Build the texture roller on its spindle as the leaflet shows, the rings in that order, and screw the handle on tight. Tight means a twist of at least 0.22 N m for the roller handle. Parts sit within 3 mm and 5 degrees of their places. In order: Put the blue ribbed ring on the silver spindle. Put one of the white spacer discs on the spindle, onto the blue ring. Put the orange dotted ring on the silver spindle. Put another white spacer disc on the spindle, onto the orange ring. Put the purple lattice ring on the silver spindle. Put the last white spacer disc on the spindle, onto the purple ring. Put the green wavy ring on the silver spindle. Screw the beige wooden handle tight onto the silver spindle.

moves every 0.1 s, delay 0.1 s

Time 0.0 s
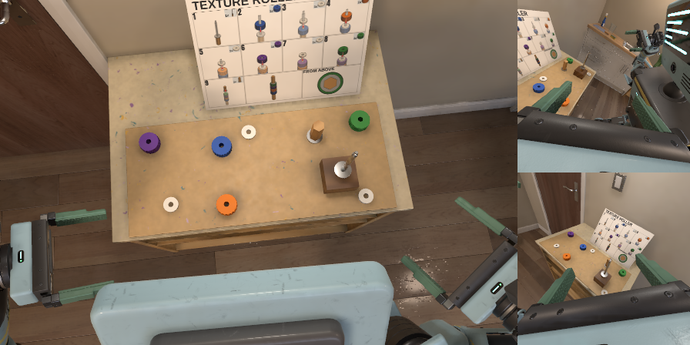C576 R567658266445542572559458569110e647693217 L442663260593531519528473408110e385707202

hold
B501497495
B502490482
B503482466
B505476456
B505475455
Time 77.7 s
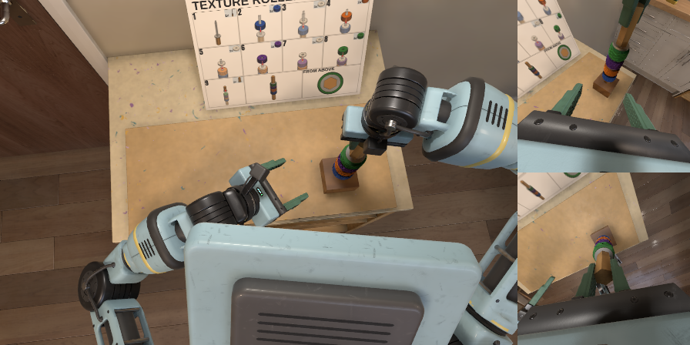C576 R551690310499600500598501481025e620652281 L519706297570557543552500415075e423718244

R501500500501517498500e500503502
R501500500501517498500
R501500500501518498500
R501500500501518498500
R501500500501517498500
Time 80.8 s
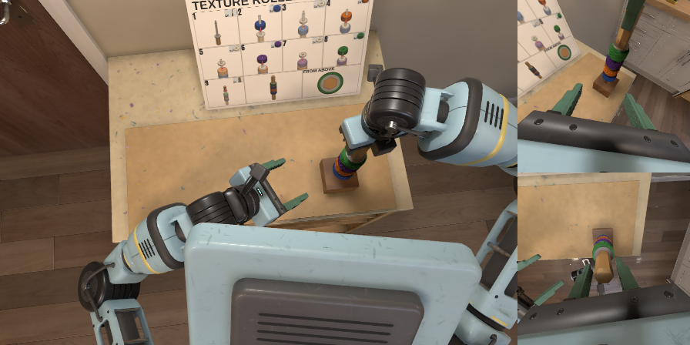C576 R551690310500600500587500549042e619660285 L519706297570557543552500415075e423718244

R499500500500442500500
R499500499499442500500
R500501500499442500500e499506503
R500500501499442501500
R500500500499442501500
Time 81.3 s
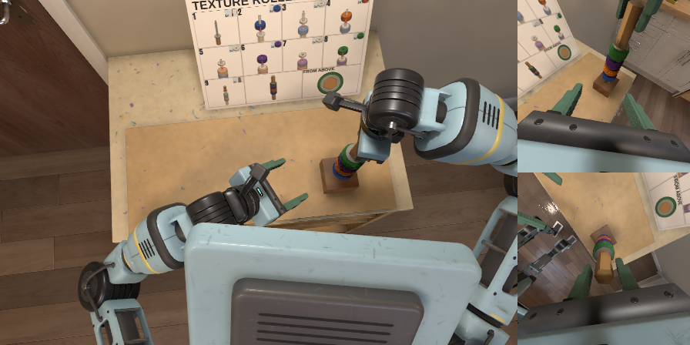C576 R551690310500600500497500600042e618663287 L519706297570557543552500415075e423717244

R500500500500442500500
R499500500500442500500e497505503
R499500500500442500500
R500500499500442500500
R500500499499442500500e498506503
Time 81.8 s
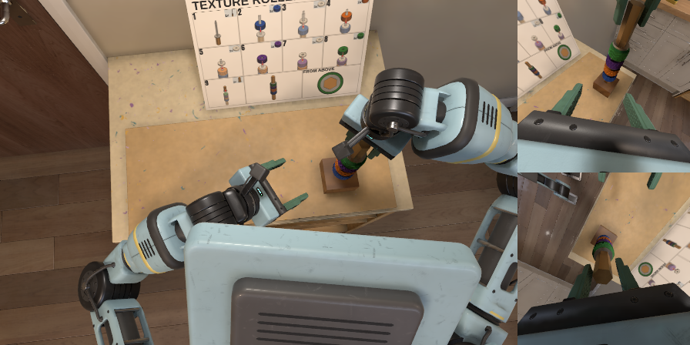C576 R551690310500600500410500543042e617668289 L519706297570557543552500415075e423718244

R500500500499442500500
R500500501500442500500
R500501500500453500500
R500500500500475499500e500500500
R500500500
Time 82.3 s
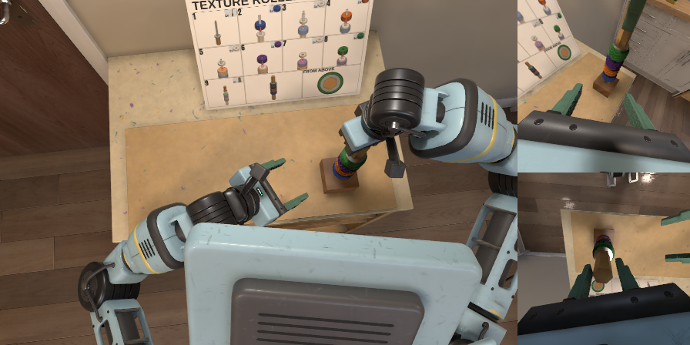C576 R551690310500600500413500451042e616670290 L519706297570557543552500415075e423718244

R500500500500500500500
R500500500
R500500500500500500460
R500500500500500500460
R500500500500500500465
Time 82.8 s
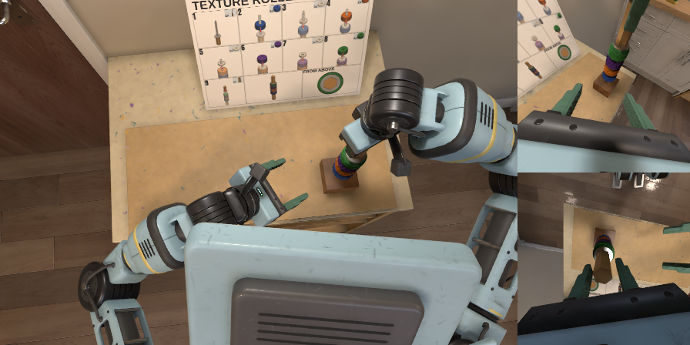C576 R551690310500600500414500449028e616670290 L519706297570557543552500415075e423718244

hold
R500500500500510500500e502493497
R500500500500531500500e506480491
R500500500500548500500e506481491
R500500500501554500500
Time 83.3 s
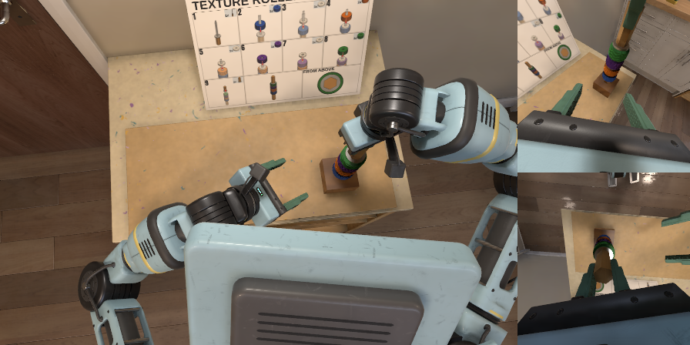C576 R551690310500600500403500477025e618664287 L519706297570557543552500415075e423718244

R500500500500554500500e502492496
R500500500500553500500
R500500500501553500500
R500500500501554500500e501492496
R500500500501554500500
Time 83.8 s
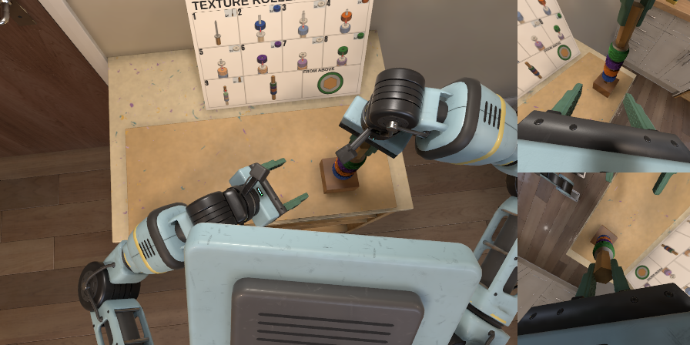C576 R551690310500600500429500570025e619661285 L519706297570557543552500415075e423718244

R500500500500554499500
R500500500500553499500
R500500500501553499500
R500500500501554499500
R500500500500554499500e501492496
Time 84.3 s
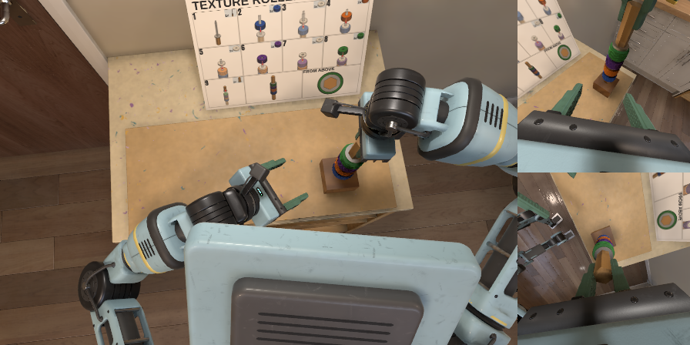C576 R551690310500600500521500598025e619658284 L519706297570557543552500415075e423718244

R501500500500554499500
R501500500501554499500
R501500500500553499500e499491496
R500500500500553499500
R500500500500547499500
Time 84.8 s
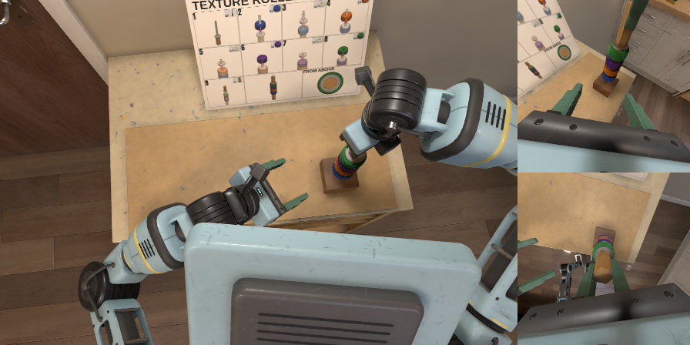C576 R551690310499600500594501534025e620654282 L519706297570557543552500415075e423718244

R500500500500533499500
R501500500500522499500
R501500500500518499500
R501500500500517499500
R500500500500517499500e499503502
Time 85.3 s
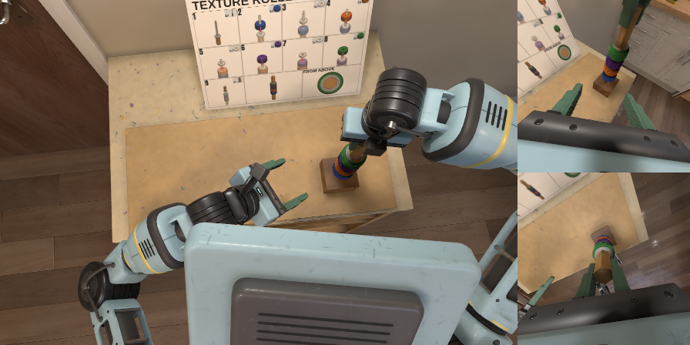C576 R551690310499600500598501481025e620653281 L519706297570557543552500415075e423718244

R500500500500518499500
R501500500500518499500
R501500500500517499500
R501500500500517499500
R500500500500518499500
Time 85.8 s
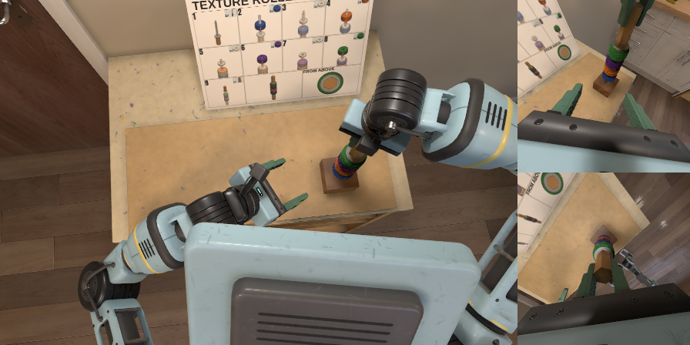C576 R551690310499600500587501450025e620653281 L519706297570557543552500415075e423718244

R500500500500518499500
R500500500500523499500
R501500500500537499500
R501500500500548499500e499502502
R500500500500553499500
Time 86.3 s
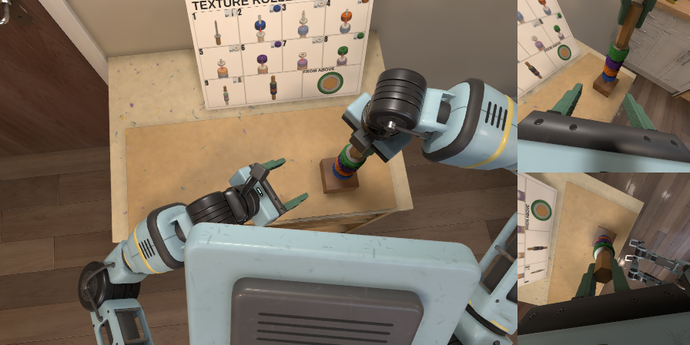C576 R551690310499600500550500413025e620652281 L519706297570557543552500415075e423718244

R501500500500546499500
R501500500500525499500
hold
hold
R500500500500500499517
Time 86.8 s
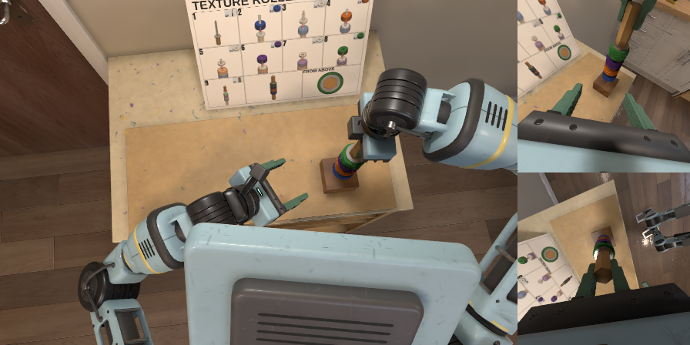C576 R551690310499600500501500400025e620652281 L519706297570557543552500415075e423718244

hold
hold
R500500500
R500500500500498500500
R500500500500480500500
